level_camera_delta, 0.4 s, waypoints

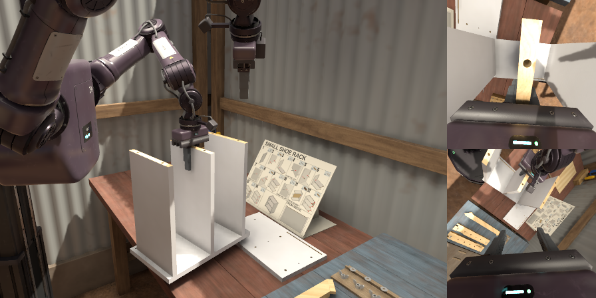R 52 102 811, 4 91 40, 9 -40 91, 66. L -99 372 974, -1 100 0, -70 0 -72, 16. Base. Camera 711, 0 31 95, 100 -1 0

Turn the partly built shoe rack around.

R499499499500500500499 L503492477500550499484 B500500500
